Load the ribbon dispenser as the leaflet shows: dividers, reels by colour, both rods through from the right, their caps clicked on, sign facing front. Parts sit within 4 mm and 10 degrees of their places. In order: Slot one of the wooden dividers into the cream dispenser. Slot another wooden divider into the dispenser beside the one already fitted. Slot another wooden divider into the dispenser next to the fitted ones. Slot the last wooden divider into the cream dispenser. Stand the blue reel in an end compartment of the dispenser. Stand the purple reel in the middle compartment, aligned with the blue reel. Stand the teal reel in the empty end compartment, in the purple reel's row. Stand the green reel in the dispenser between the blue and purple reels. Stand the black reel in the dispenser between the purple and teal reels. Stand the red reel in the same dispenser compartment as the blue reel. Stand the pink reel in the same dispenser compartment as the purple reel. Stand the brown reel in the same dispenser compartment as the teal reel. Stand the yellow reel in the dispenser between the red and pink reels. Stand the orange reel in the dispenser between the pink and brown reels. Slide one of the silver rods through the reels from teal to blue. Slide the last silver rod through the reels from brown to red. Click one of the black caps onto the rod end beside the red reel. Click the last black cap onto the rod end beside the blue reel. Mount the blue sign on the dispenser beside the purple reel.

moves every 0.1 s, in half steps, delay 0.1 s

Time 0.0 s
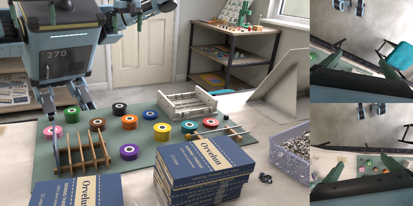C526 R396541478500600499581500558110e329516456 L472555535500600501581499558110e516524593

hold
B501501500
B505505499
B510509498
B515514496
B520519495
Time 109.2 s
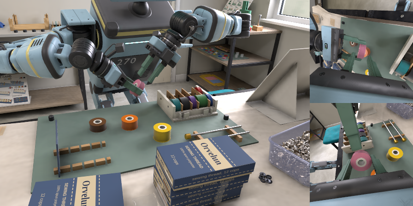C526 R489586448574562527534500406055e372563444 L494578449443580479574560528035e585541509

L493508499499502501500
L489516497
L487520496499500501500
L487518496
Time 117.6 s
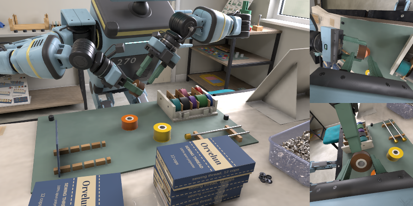C526 R489586448574562527534500406055e373564444 L493579449443580479575560528040e584542508

L487518493
L493510496
hold
L499500501
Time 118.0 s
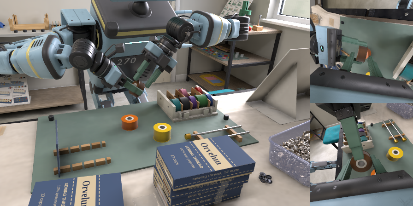C526 R489586448574562527534500406055e373564444 L490582448443579479574561528040e583543507

L499500501500500500493
L500500500
L500500500500500500493
hold
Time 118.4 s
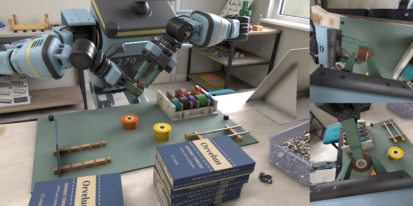C526 R489586448574562527534500406055e373564444 L490582448443579479574561528026e583543507

L500500500500500500493
hold
R500500500500500500519
hold
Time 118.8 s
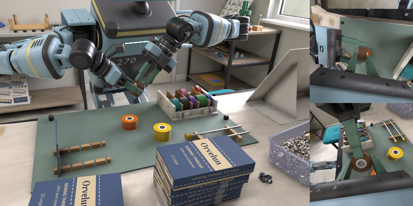C526 R489586448574562527534500406057e373564444 L490582448443579479574561528025e583543507

L500500500500500500493
L500500500500500500504
R499500499
R492492497 L506500506501500496500
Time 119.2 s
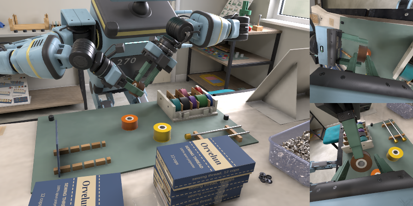C526 R489586448574562527535500406074e373564444 L490582448443579479574561528024e583543507

R484486493 L513502513504500490500
R486488489499500504500 L526502525507500482500
R496496482496500510500 L535504535510500476500
R513506473492500520500 L544506541511500469500e497454511
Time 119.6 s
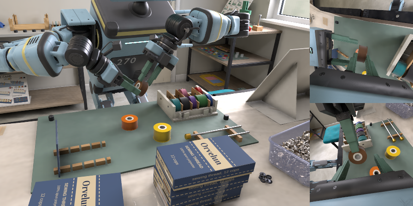C526 R486584445572565526534500406074e372563444 L495582453453587483581550530024e583539508

R525516466489500528500 L548508545513500465500e496450513
R531522460489500534500 L548506548514500463500e492452511
R532524459487500535500 L548506548514500463500e489458509
R534524457487500535500 L548508548513502465500e489462509
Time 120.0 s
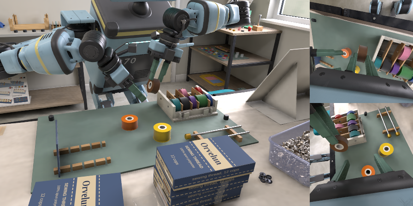C526 R493589437554581520535500406074e388562434 L506584464478597492591523534024e582529511

R534522457487500535500 L547506544513502467500
R534522460486500537500 L538506538511500472500
R535522459486500537500e595472476 L528506528508500477500
R534522457487500535500 L517514517504500487500
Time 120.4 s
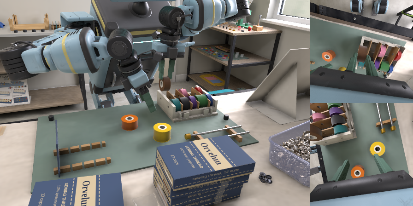C526 R500593428531595512535500406074e408557428 L514585472499600500594501534024e580523512

R532522459487500535500 L507520507
R530522462487500533500 L501516501501500499500
R527520465487500530500
R520514474490500521500
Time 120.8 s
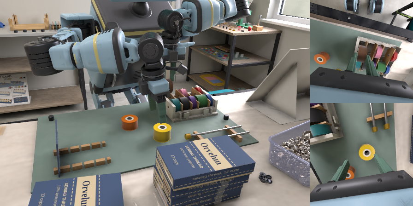C526 R506598420509600504535500406074e423554426 L515588473501600501594498534024e580524511

R514508486493500513500
hold
hold
hold
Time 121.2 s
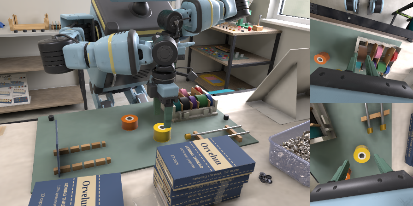C526 R508599418501600500535499406074e432553427 L515588473501600501594498534024e580524511

R500510500 L500502500
R501522499 L500506500
R503542497 L500516500
R504554496 L500528500
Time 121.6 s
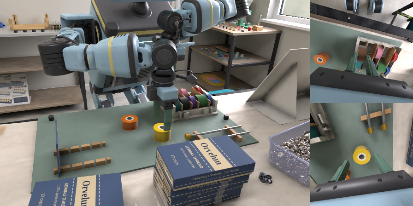C526 R509602417501600500535499406074e432554427 L515589473501600501594499534024e580524511

R504550499 L500542500
R503534500 L500550500
R500518500 L500540500e500512494
R500506500500500500493 L500526500500498500510
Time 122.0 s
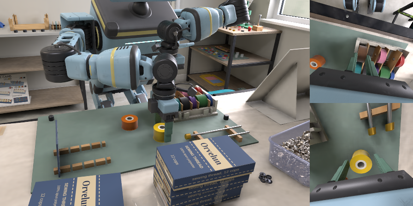C526 R509612417501600500535499406074e432559427 L515599473501600501594498534024e580529509

L500512500500498500506
L501506501500500500500
R500500500500500500493
L500500500
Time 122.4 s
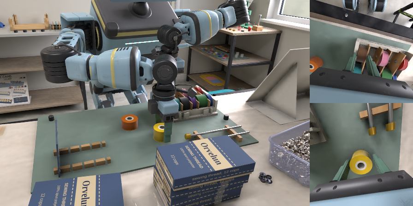C526 R509612417501600500535499406061e433559427 L515601473501600501594498535030e580530509

R500500500500500500493
hold
R500500500500500500493
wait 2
R500486500 L500486500500500500523
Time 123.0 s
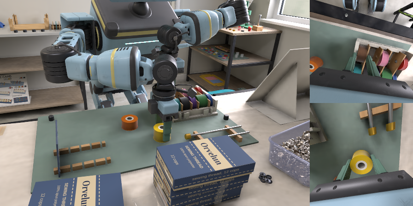C526 R509612417501600500535499406055e433559427 L515601473501600501594498535030e580530509

R500472500 L499474499499500501500
R496458504501500496500 L493468493497500506500
R492456511503500492500 L486468486496500513500
R486462520506500483500 L476468473493500521500
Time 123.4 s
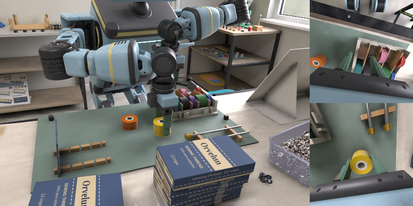C526 R508604418504600500535499406055e430556427 L514594471497600499594503535053e581528510

R480472531511500475500e434500499 L466468463489500528500
R473478541514500469500 L459466456487500533500
R470476544513500465500 L456464453487500535500
R470476547514500463500 L456466453489500537500
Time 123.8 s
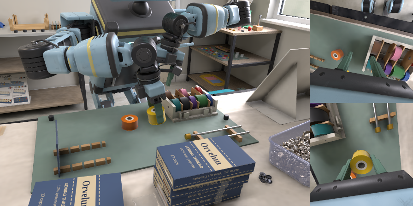C526 R503599426526596509535499406055e413558427 L505587462474596491590528533053e584532510

R470474547514500463500 L457466452486500537500
R470474547514500463500 L459466453487500535500e507530496
R469474545514500463500 L462468459487500533500e504526496
R470474544514500463500 L470476470490500527500e500520494
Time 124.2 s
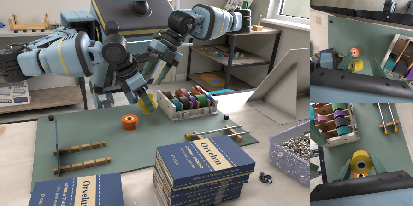C526 R496593436551584518534499406055e393562432 L496580452450585482579553529053e585539509

R472476545514500463500 L482486479494498517500
R473474544513498465500 L490490487497500508500
R475478540511498469500
R482484527508500477500 L499500501499500501500
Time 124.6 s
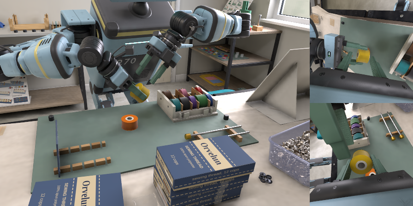C526 R490588446570567526535499406055e377565441 L494578449443580480575560528053e585541508

R490490516506500486500
R496496507
hold
hold
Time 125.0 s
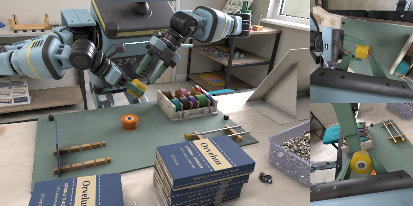C526 R489586448574561527535500406055e373565444 L494578450443579479574561528053e585541509

L494508497
L487518496
L483522494
L486520494499500501500
L493512496
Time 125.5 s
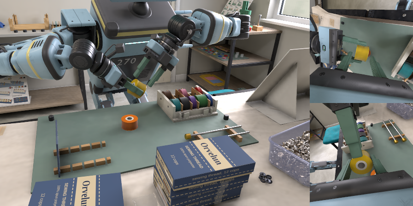C526 R489586448574562527535500406055e373565444 L491581449443579479574561528053e583543507

hold
hold
L500498500500500500493
hold
L500500500500500500493
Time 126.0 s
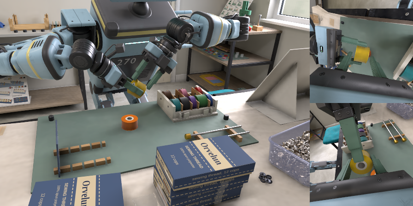C526 R489586448574562527535500406055e373565444 L490582448442579479574561527047e583544507

L500500500500500500493
hold
L500500500500500500493
hold
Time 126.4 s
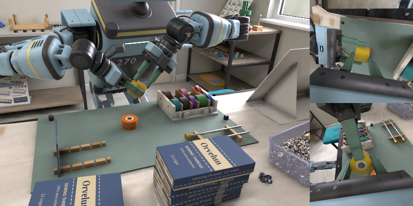C526 R489586448574562527535500406055e373565444 L490582448442579479574561527039e583544507

hold
R500500500500500500519
L500500500500500500493
L500500500500500500504
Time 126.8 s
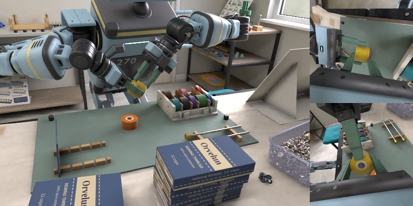C526 R489586448574562527535500406063e373565444 L490582448442579479574561527038e583544507

hold
R497498500 L501500501
R489492497 L511500508501500496500
R482486493 L526500517504500490500
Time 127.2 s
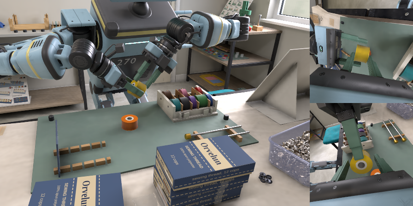C526 R488586448574562527535500406074e372565444 L491582449443580479575560528037e584543507

R476484490499500504500 L547502532507500482500
R477488489497500508500 L567506546508500475500
R486504486494500520500 L584506555510500470500e533460541
R493518484492500528500 L591506559513500467500e533460544
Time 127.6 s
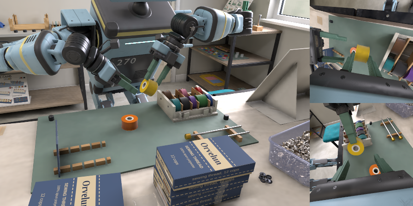C526 R483584445569568526535500406074e371563445 L505583458458589484584545531037e589537514

R497524483487500533500 L594504562514500466500e527460544
R499526482487500535500e548488466 L594506562515500465500
R496528482487500535500 L594506562514500463500
R496526482486500537500 L592504561513500465500
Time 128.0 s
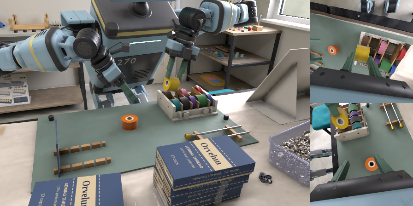C526 R483589442553583520535500406074e378561440 L522584470479597492591523534037e594531521

R496528482486500537500 L582506553513500470500
R497526483486500537500 L567506544510500476500
R496528482486500537500 L543512528506500483500
R496528482487500535500 L523518514503500492500
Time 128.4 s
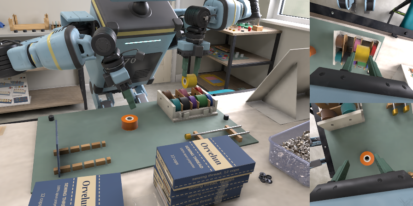C526 R482596437525596509535500406074e393559432 L539586481500600500594500535037e599528530

R497526483489500534500 L509516506503500497500
R497522486489500531500 L501508501501500499500
R499516490492500523500
R499510493494500514500
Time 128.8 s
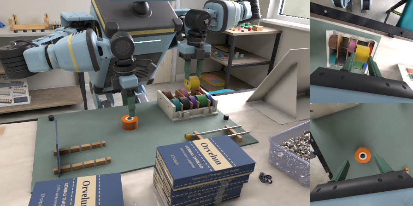C526 R482600434503600501535500406074e404558429 L540588482501600501594499535037e599528530

L500500500
hold
hold
R500510500 L500502500
R500520500 L500506500
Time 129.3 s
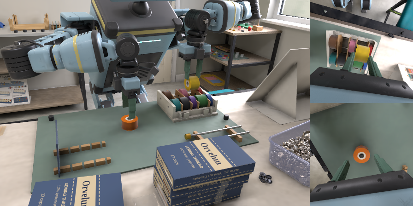C526 R481601433501600500535499406074e405558428 L540588482501600501594499535037e599529530

R500536500 L500514500
R501548499e499514501 L499522501
R501546499 L499534501
R501534499 L500542500e500512494
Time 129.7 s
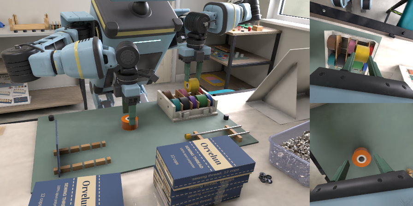C526 R482609433501600500535500406074e405561429 L540592482501600501594499535037e599531529

R500518500 L500536500
R500506500500500500493 L500520500500500500510
L500510500500500500506
R500500500500500500493 L500506500
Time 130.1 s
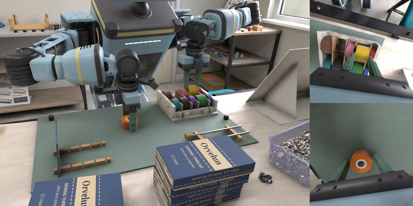C526 R482613433501600500535500406067e405563429 L540598482501600501594499535043e600533528

R500500500500500500493
R500500500500500500493
R500500500500500500493
R500500500500500500493
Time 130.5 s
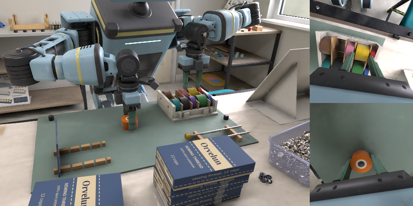C526 R482613433501600500535500406056e405563429 L540599482501600501594499535043e600533528

hold
R500500500500500500493
R500500500500500500504
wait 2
R500486500 L500486500500500500503
R500472500 L497472497499500501500
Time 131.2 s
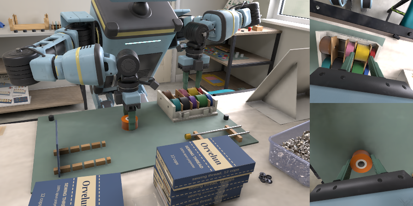C526 R482612433501600500535500406055e405562429 L540598482501600501594499535046e600532528

R501458501500500497500 L487468490497500506500
R503452506503500492500 L472470480497500511500
R504458510506500483500 L448472465494500520500
R506470514510500476500 L428474451490500527500e480508469
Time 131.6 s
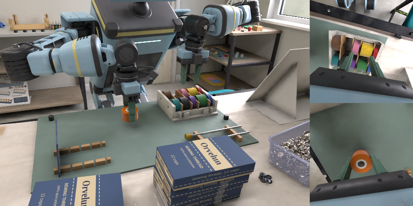C526 R482603434507600502535499406055e402559429 L533591478493600498593508535046e598531526

R510476518513500467500 L416472442487500533500e480508469
R511474520514500463500 L411470439487500535500
R510474521514500463500 L409470438487500535500
R511474523514500463500 L409470438487500535500
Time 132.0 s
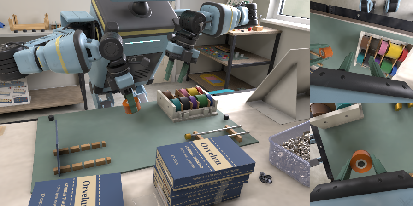C526 R484597439532594512535500406055e391561433 L515585464469594489588533533046e593535518

R511474523514500463500 L411470439487500535500e472522463
R510474521513500462500e446506528 L416472442486500534500
R510474521513500462500 L432476452489500528500
R511474520514500463500 L450484465492498520500
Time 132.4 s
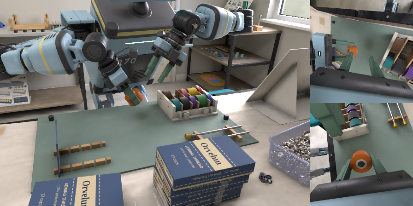C526 R487591444556580520535500406055e380563438 L497579452447583482578556529046e586539510

R510478521514500466500 L472492480494498511500
R510480518511500469500 L489496492497500506500
R507484513507500476500
R504490507506500486500 L500500500
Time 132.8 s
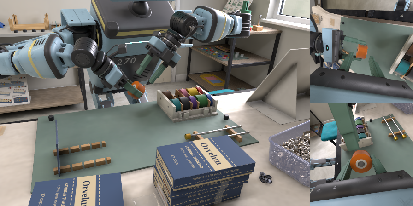C526 R489587447571565526535500406055e375565442 L494578450443580479575560528046e585541509

R501496504503500494500
hold
R500500500
hold
L499502499
L494508497
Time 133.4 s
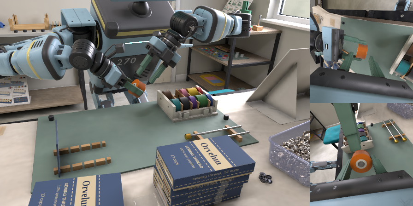C526 R489587448574561527535500406055e373565444 L494578450443580479575561528046e585541509

L489516497
L484520496
L487520496499500501500
L493512496
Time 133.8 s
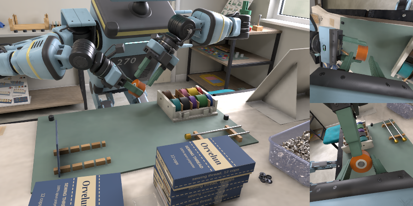C526 R489587448574562527535500406055e373565444 L491581449443580479575561528046e584543507

hold
hold
L500500500500502500493
hold
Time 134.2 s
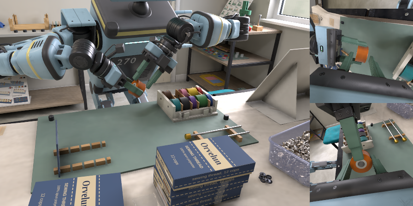C526 R489587448574562527535500406055e373565444 L491582448443579479574561527046e583544507

hold
L499498501500500500493
hold
L500500500500500500493
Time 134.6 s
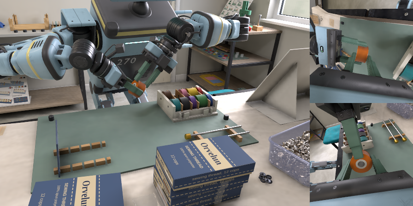C526 R489587448574562527535500406055e373565444 L490582449442579479574561527032e583544507

hold
L500500500
R500500500500500500519
L500500500500498500493
L500500500500498500504
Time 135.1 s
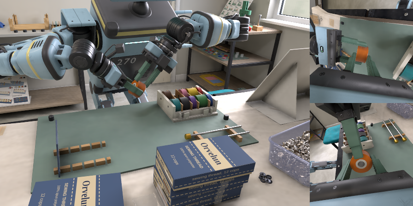C526 R489587448574562527535500406066e373565444 L490582449442579479574561527030e583544507

L500500500500500500500
R500498500 L501500501
R492492497 L509500506501500496500
R482486493 L518500513504500490500
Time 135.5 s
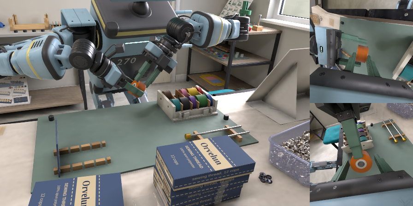C526 R488586448574562528535500406074e372565444 L491582449444580479575560528030e583543507

R477484486499500504500 L533502527507500482500
R479488479496500510500 L547504541510500473500
R484496470493500518500 L558506549511500469500e510456521
R489506463490500527500 L564508552514500466500e510452524
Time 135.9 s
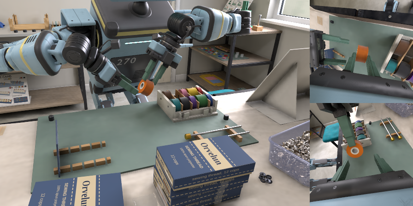C526 R484584443569568525534500406074e372563444 L501583457459590485584544531030e586536511

R490510456489500534500 L565506551514500463500
R489510452487500535500 L564506552514500463500
R490510451486500537500 L565508554514500463500
R490508451486500537500e551480469 L562506551513500465500
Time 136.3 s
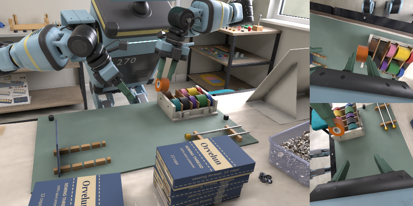C526 R482585434552583519535500406074e379562439 L513584467481598493592521534030e587530514

R489510452486500537500e551476472 L551504542511500472500e497470514
R489510452486500537500 L537506531508500477500
R489510452486500537500 L521514518504500487500
R489510452487500535500 L510522507503500494500
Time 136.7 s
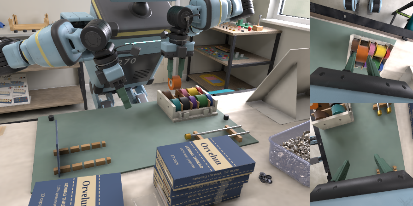C526 R479588422525597509535500406074e393557432 L523586476501600500594499535030e587524517

R491510455489500534500 L504514501
R491508460489500531500 L500506500
R494506472492500523500
R496504482494500514500
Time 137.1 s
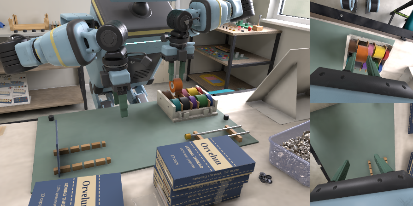C526 R478589414503600501534500406074e403554429 L524588476501600501594498535030e587525517

hold
hold
hold
L500502500
L499506501
